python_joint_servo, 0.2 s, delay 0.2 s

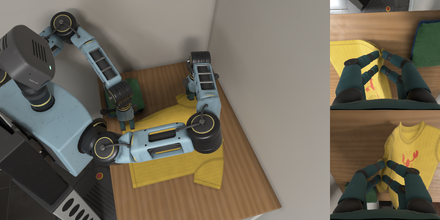R joints 117 56 -117 97 -76 81 -9, 505 -283 183, 5 4 -100, -70 -71 -6, 0, tips 18 -5 131, 19 10 131, -19 0 129, -19 -16 129. L joints 113 -9 -105 106 -73 70 154, 269 -106 122, 4 4 -100, 70 71 5, 0, tips 19 -2 129, 19 -17 129, -19 -20 129, -19 -4 128. Torso joints 667. Base. Camera -121 -551 1033, 48 32 -82, 56 -83 1
right.servo_j([2.048, 0.974, -2.036, 1.686, -1.318, 1.417, -0.149])
right.gripper.move(0.000)
right.move_thumb(0.018, -0.005, 0.131)
right.move_index(0.019, 0.010, 0.131)
right.move_middle(-0.019, 0.000, 0.129)
right.move_ring(-0.019, -0.016, 0.129)
left.servo_j([1.973, -0.156, -1.831, 1.844, -1.279, 1.217, 2.682])
left.gripper.move(0.000)
left.move_thumb(0.019, -0.002, 0.129)
left.move_index(0.019, -0.017, 0.129)
left.move_middle(-0.019, -0.020, 0.129)
left.move_ring(-0.019, -0.004, 0.128)
torso.move(0.667)
base.move(0.000, 0.000, 0.000)

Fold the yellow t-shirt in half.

right.servo_j([2.155, 1.089, -1.991, 1.716, -1.290, 1.499, -0.121])
right.gripper.move(0.001)
right.move_thumb(0.018, 0.032, 0.100)
right.move_index(0.019, -0.039, 0.082)
right.move_middle(-0.019, -0.041, 0.083)
right.move_ring(-0.019, 0.031, 0.090)
left.servo_j([2.049, -0.161, -1.751, 1.787, -1.228, 1.346, 2.557])
left.move_thumb(0.019, -0.031, 0.102)
left.move_index(0.019, 0.030, 0.091)
left.move_middle(-0.019, 0.028, 0.093)
left.move_ring(-0.019, -0.042, 0.084)
torso.move(0.668)
